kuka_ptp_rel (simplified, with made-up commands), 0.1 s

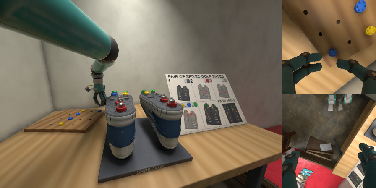R joints 106 60 -48 105 110 -114 -14, 412 -151 347, 0 0 -100, 1 100 0, 126, tips 0 -75 146, 12 74 147, -12 74 147. L joints 93 46 121 55 85 80 17, 396 691 61, -1 -1 -100, -16 99 -1, 28, tips 0 23 129, 12 -22 131, -12 -22 131. Torso joints 456. Base. Head 46 11. Camera 171 67 256, 68 70 -19, 72 -70 0

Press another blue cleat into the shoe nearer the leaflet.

L: PTP_REL {A1 -0.63, A2 0.42, A3 0.31, A4 -0.91, A5 0.14, A6 -0.12, A7 0.28}
L: GRIP(28.3)
